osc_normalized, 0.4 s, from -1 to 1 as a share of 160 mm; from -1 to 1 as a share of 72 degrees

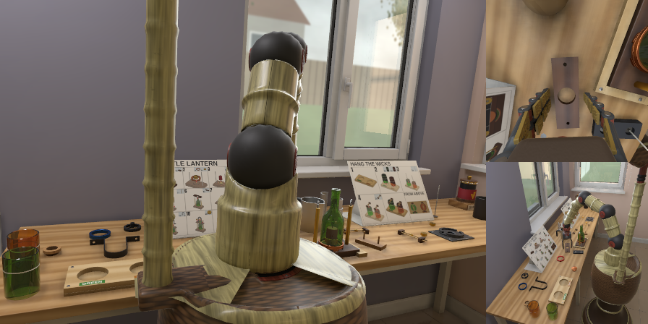R 541 -299 24, 0 0 -100, -94 -35 0, 73. Base. Camera -538 235 486, 93 -32 -16, -32 -95 6

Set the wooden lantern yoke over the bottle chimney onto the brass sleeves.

[-0.003, 0.007, 0.006, 0.002, -0.005, 0.000, 0.35, 0.000, 0.000, 0.000]
